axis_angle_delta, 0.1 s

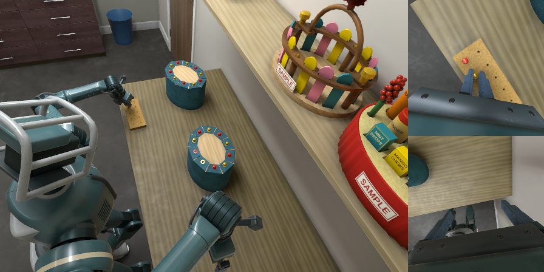R 385 -288 413, 0 0 -100, 0 -100 0, 110. L 276 612 52, 23 25 -94, 71 -70 -1, 13. Base. Camera 263 -437 1080, 26 56 -79, 94 -33 7

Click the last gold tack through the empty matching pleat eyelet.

right position: 0.0 0.0 0.0
left position: 0.6 -1.2 3.6; rotation: 0.00 0.00 -1.00 2.0; gripper: 0.0
base: 0.0 0.0 0.0
